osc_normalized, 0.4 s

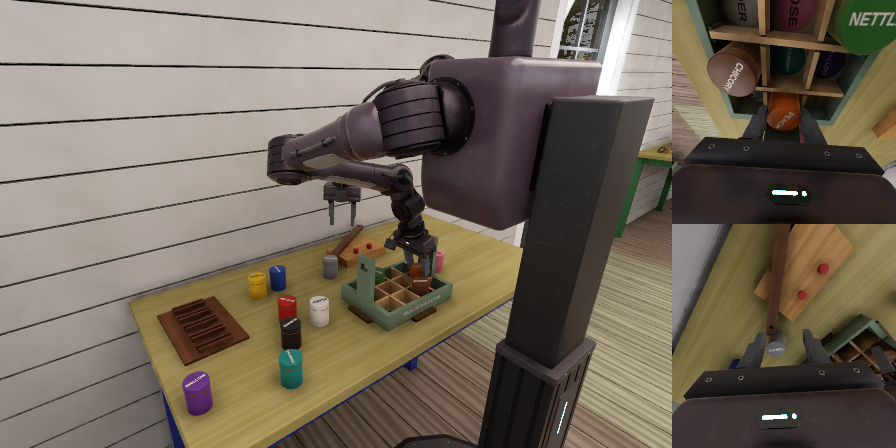R 523 4 153, 0 0 -100, -70 -71 0, 53. L 276 -78 69, 0 -30 -95, 100 1 0, 45. Base. Camera -340 669 575, 75 -55 -37, -60 -80 0

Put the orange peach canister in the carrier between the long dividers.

[0.000, 0.000, 0.000, 0.000, 0.000, 0.000, 0.03, -0.002, 0.003, -0.010, 0.000, 0.000, 0.000, -0.10, 0.000, 0.000, 0.000]
